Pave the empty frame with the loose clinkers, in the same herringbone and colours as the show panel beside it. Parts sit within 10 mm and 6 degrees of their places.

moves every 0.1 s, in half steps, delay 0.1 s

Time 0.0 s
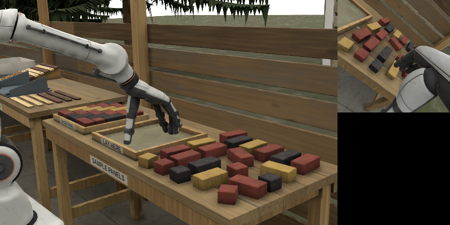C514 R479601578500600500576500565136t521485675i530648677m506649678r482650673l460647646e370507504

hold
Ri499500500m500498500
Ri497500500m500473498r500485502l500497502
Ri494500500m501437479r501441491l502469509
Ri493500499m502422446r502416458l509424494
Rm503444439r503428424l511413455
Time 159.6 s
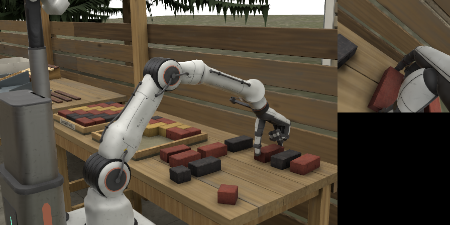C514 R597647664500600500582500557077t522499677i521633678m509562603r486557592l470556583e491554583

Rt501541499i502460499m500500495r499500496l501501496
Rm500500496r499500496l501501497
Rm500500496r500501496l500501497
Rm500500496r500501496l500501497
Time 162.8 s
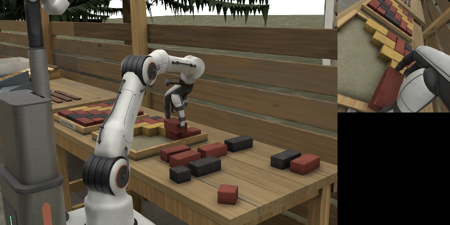C514 R499629718501600500451501587077t521500677i521633678m509564590r486560580l469559573e472553599

R443496527502482503500
R461496517502488503500
R479494508501494502500
hold
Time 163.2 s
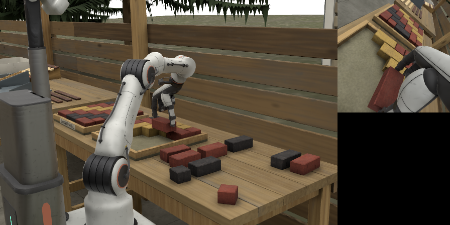C514 R488630724500600500440500580077t521500677i521633678m509564590r486560580l469559573e470557605

hold
hold
R500492497
hold
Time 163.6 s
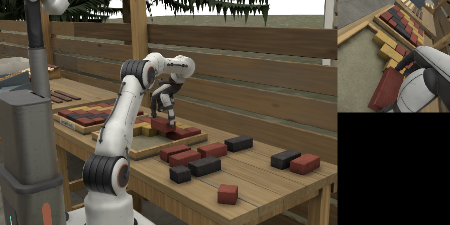C514 R487630725500600500440500580077t521500677i521633678m509564590r486560580l469559573e470557606

hold
R500492497
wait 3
R500510497
R500528497
R502540499
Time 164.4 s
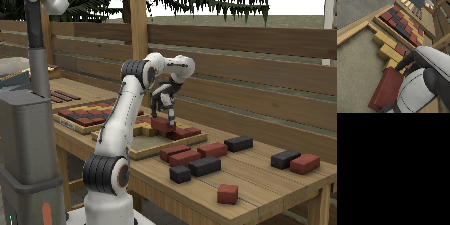C514 R487631725500600500440500580077t521500677i521633678m509564590r486560580l469559573e470557606

R499538498
R502534499
R502528499
R503516500
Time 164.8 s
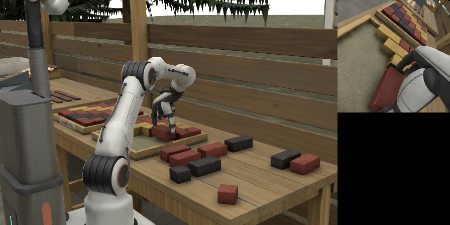C514 R488640725500600500440500580077t521500677i521633678m509564590r486560580l469559573e471559607

R502510499t501530500i501470500r500501499
Rt500510501i500490501
R500496497503500500500t500499500i500501500r500499500
R502492496508500504500t500498500i500501500r500499500
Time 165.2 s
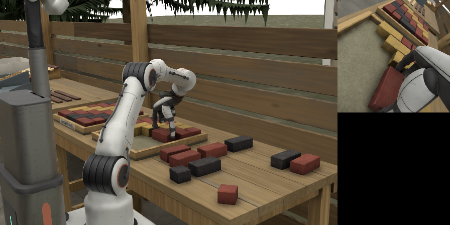C514 R488644725500600500440500580077t522500677i521633678m509564590r486561580l469559573e471560608

R503486493512500511500
R503484493517500515500
R502486496517500515500
R491490509511500509500t500501500
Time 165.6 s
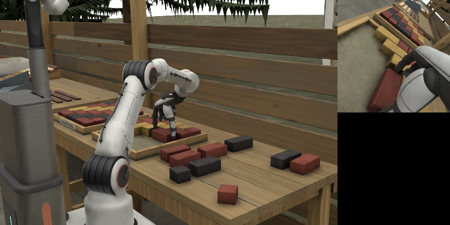C514 R488642725494599508441490580081t522497677i521635678m509564590r486560580l469559573e472558605

R482496520
R479500522t500505501
R481498518t500508501
R488498511t500509502
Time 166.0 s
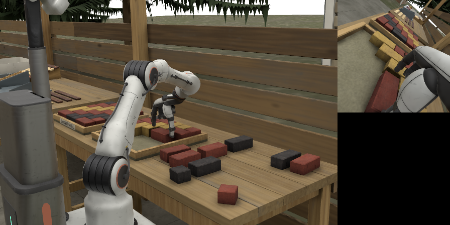C514 R486641729490599513441484579086t522492676i521635678m509564590r486560580l469559573e473558606

Rt500510502
Rt499508501
Rt499507501l499500500
hold
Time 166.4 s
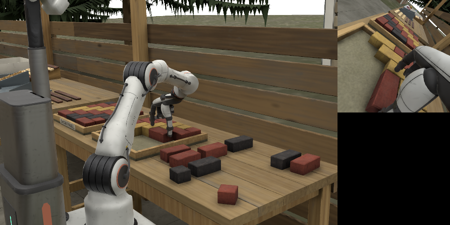C514 R485641730490599513441484579080t522498677i521635678m509564590r486560580l469559573e472559607

R499494498t499504501i500501500
R500480497
R504462492498502497500l501500500
R522448480491506494500
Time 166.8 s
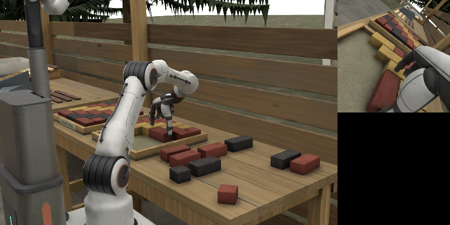C514 R485640730490599513441484579080t521498677i521635678m509564590r486560580l468559573e472559607

R545446466486512490500t500498499i500501500m500499505r500499502l501500502
R567464453483518490500t501495499i500502500m500498510r500498508l502496504
R580484444483522490500i500501500m500498511r500498508l501499506
R589496435488524494500t500496499m500500509r500499505l501498508
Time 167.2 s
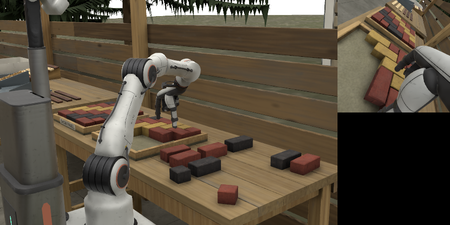C514 R493630724497600505447494585079t521499677i521637678m509562594r486558583l469558574e472555603

R589498435495526496500m500500506r500500503
R589498435499526498500r500500503l501498504
R587500437499526498500l501500502
R589500435499526498500i500501500m500500501r500500503l501500502
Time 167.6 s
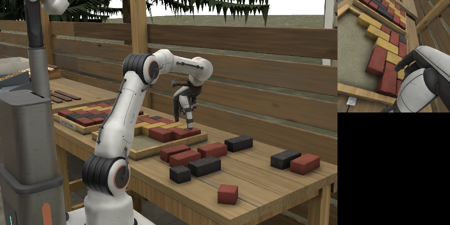C514 R513630710499600501465499594082t521496676i521637678m509562604r486557589l469556582e474551594

R589500435499528498500r500500503
R588500434499530498500r500500503
R588500434499530498500
R589498435499530498500
